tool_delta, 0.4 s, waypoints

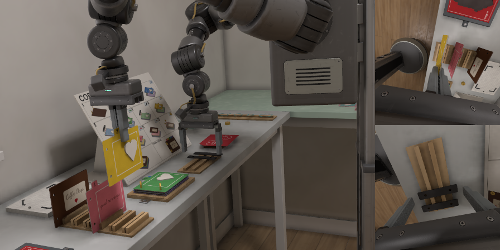R 7 455 1543, 0 100 0, -89 0 45, 110. L -167 275 1084, 4 100 -2, -90 4 44, 1. Base. Camera 499, -2 24 97, 100 8 0

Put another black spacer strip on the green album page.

R501500518500500499500 L500500500500500500499 B500500500
